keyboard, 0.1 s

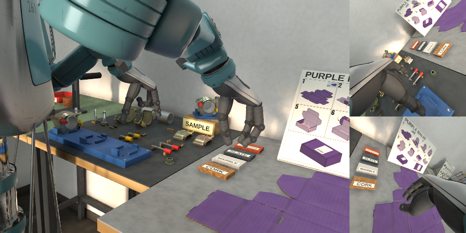R 137 190 571, -1 100 0, 96 0 26, 17, tips 15 31 124, 21 63 125, 4 63 125. L -79 208 786, 0 100 0, -77 0 -64, 71, tips 15 12 123, 16 -104 124, 6 -43 75. Base. Camera 335, 1 25 97, 100 -6 0

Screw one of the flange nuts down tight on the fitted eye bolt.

L> w1 index -1 2 0
